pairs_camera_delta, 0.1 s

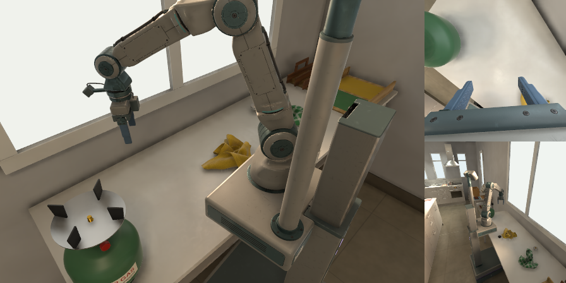R -258 -34 899, 4 78 62, -9 -62 78, 84. Base. Camera 1650, -1 -78 -62

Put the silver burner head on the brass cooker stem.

position x=+27 y=-22 z=+46 rotation rx=+0.4 ry=-1.0 rz=-1.1
